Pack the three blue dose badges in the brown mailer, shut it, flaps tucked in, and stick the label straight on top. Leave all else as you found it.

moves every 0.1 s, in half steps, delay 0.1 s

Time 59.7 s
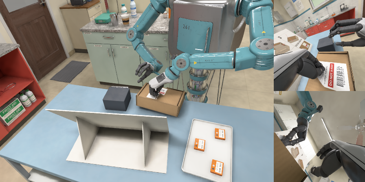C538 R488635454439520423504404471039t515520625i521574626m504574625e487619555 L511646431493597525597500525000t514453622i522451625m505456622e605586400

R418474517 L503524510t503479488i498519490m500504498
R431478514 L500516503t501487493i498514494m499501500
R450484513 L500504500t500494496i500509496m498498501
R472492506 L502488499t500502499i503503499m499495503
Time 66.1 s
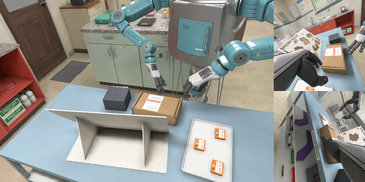C538 R509663467479598494531501405029t556604574i527643597m504654602e468587544 L549626403494597525597500525040t515481624i522426625m504426625e647570397

R497438492
R491446482
R486464475
R484482472 L500500500
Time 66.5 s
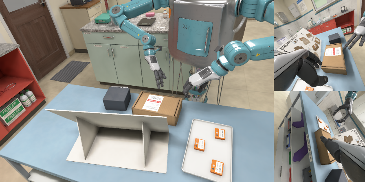C538 R508650465479597494531501405029t556604574i527643597m504654602e466580544 L549626403494597525597500525040t515481624i522426625m504426625e647571397

R490494480
hold
hold
hold
R498502501
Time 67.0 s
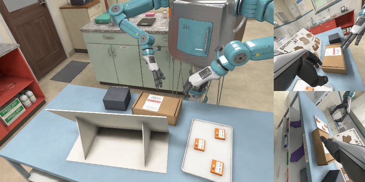C538 R506648462479598494531501405029t556604574i527643597m504654602e466578542 L549626403494597525597500525040t515481624i522426625m504426625e647571397

R496502498
R480508483498500501500
R465516466497500502500
R458522461496500501500e502502483
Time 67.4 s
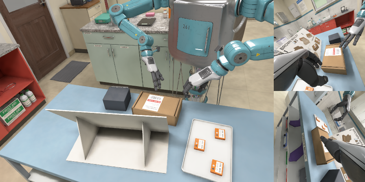C538 R505649461478597494531501405029t556604574i527643597m504654602e466578542 L549626403494597525597500525040t515481624i522426625m504426625e647571397

R464524465496500501500e502504486
R477526480e504512492
R492528493498500501500e505518496
R500526500e503516500
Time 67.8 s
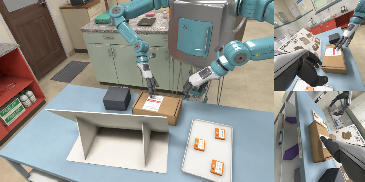C538 R497655454478597491531499405029t556604574i527643597m504654602e467579539 L549626403494597525597500525040t515481624i522426625m504426625e647571397

R501520502e503512500
R500512500
Rm501499501
hold
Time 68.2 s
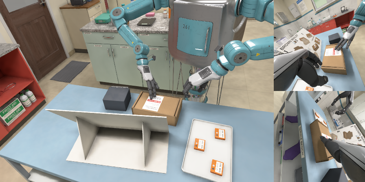C538 R497658454478597490531497405030t556604574i526644595m503655601e467582539 L549626403494597525597500525040t515481624i522426625m504426625e647571397

Ri501499502
Rm501498502
R501508502m502498503
R501512502i501498502
Rm502497503
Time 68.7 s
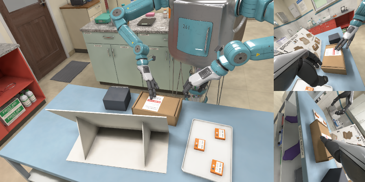C538 R497658454478597489531497405031t556604574i526645596m504655600e467582539 L549626403494597525597500525040t515481624i522426625m504426625e647571397

R498508501i501497503m502499502
R500492500m502498502
R505476496i501497504m502496504
R528472477m501497503
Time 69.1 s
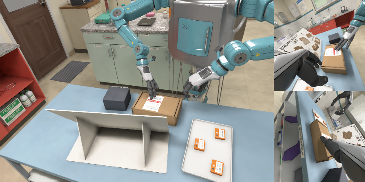C538 R497658454478597489531496405030t556604574i527644596m505655601e467582539 L549626403494597525597500525040t515481624i522426625m504426625e647571397

R550478460i499500500m499500500
R539504468i500501499m499502498
R516526488i500501498
R502530499
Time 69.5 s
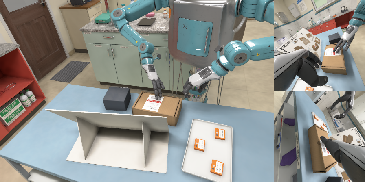C538 R505655448477597491531498405029t556604574i527643598m505653603e469582532 L549626402494597525597500525040t515481624i522426625m504426625e647571397

R498522501
R498516501
R498508501
R498492501i501499502m501497503e497484492
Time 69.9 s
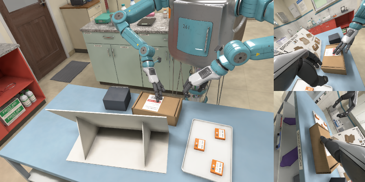C538 R505658448478597489531496405031t556604574i526645594m504655599e470585532 L549626403494597525597500525040t515481624i522426625m504426625e647571397

R496474498m501497504e494470489
R484468475i500498503m501497503e497466480
R470472453i500499501m500500501e503466468
R463486440m500501499e509472458
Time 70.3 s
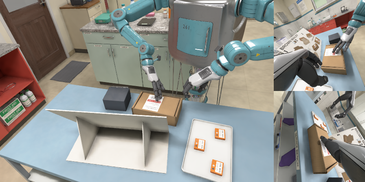C538 R503654446477597490531498405029t556604574i527644597m505652603e469581530 L549626403494597525597500525040t515481624i522426625m504426625e647571397

R462498443
R475516464
R490530487m500499500
R500532500m500499500
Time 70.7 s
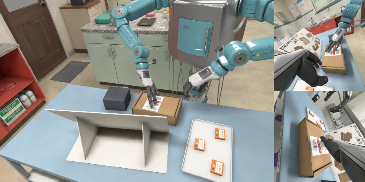C538 R496654435477597491531499405028t556604574i527643597m505651606e471578522 L549626403494597525597500525040t515481624i522426625m504426625e647571397

R501524502m500503496
R500520503m501503496
R498512501m502502497
R498494501i500499501m502501498
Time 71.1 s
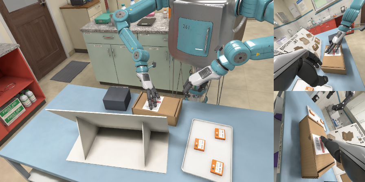C538 R496657435478597489531496405029t556604574i527644596m502653603e472581523 L549626403494597525597500525040t515481624i522426625m504426625e647571397

R495476506m502500498
R474472529m502501497
R454482552m501501499
R463506540m500500499
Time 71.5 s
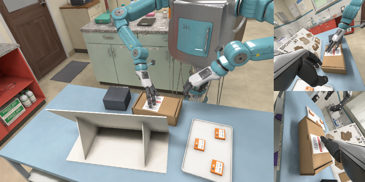C538 R495654436477597490531497405028t556604574i527643597m505652604e470578525 L549626402494597525597500525040t515481624i522426625m504426625e647571397

R485528516e499506508
R498532501
R502524499
Rm501502498
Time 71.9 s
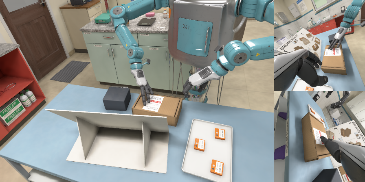C538 R489657442477597490531497405028t556604574i527643597m504652604e469578530 L549626403494597525597500525040t515481624i522426625m504426625e647571397

R500514503m502502498
Rm502501498
Rm503500499
Ri501498503m503500499
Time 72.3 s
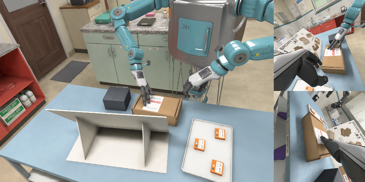C538 R489658442478597489531496405031t556604574i526645595m503655600e469580531 L549626403494597525597500525040t515481624i522426625m504426625e647571397

Rm503500499
R501506502i501497503m503499500
R501488502i501498503m503499499
R500466503i501497503m504499499
R488448511i500498502m503501497
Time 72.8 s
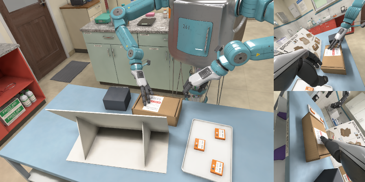C538 R489657442478597489531496405029t556604574i527644596m504653603e469579531 L549626403494597525597500525040t515481624i522426625m504426625e647571397

R475442524i499500499m499503496
R458450541m498503496
R445460554e484452559
R439464558e488452564
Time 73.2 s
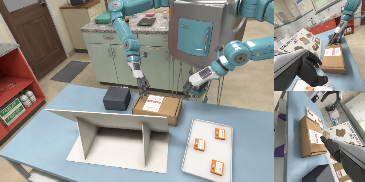C538 R484646447477597491531498405028t556604574i527643597m505652604e466570537 L549626403494597525597500525040t515481624i522426625m504426625e647571397

R439464556i500501500
R442464553
R447468552
R455474544i500500499
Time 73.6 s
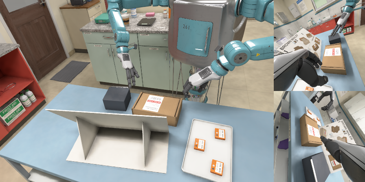C538 R473639458477597491531498405029t556604574i527644596m505652604e464561551 L549626403494597525597500525040t515481624i522426625m504426625e647571397

R466480531500500500500i500499500
R482490516
hold
R500500500
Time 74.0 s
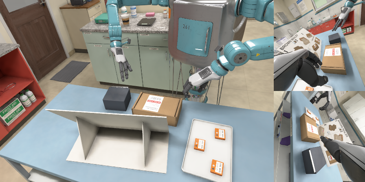C538 R464634466477597490531498405028t556604574i526643597m505652604e464559559 L549626403494597525597500525040t515481624i522426625m504426625e647571397

hold
hold
hold
hold
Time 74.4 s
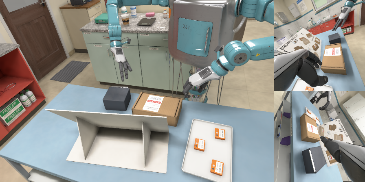C538 R464634466477597490531498405028t556604574i526643597m505652604e464559559 L549626403494597525597500525040t515481624i522426625m504426625e647571397

hold
hold
hold
hold
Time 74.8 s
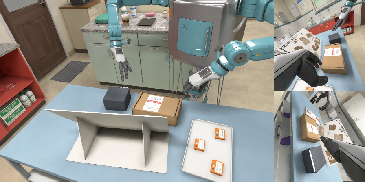C538 R464634466477597490531498405028t556604574i526643597m505652604e464559559 L549626403494597525597500525040t515481624i522426625m504426625e647571397

done
